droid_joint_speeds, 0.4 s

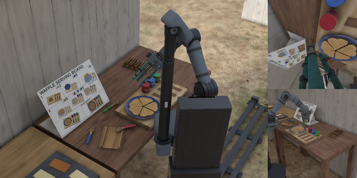R joints 31 -55 33 105 44 59 -49, 485 269 152, -15 67 -73, 18 -71 -68, 48. Torso joints 739. Base. Camera -1323 362 1468, 79 -3 -61, -4 -100 0

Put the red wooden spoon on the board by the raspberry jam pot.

[0.00, 0.00, 0.00, 0.00, 0.00, 0.01, -0.01, 0.63, 0.000, -0.238, 0.179, 0.162]
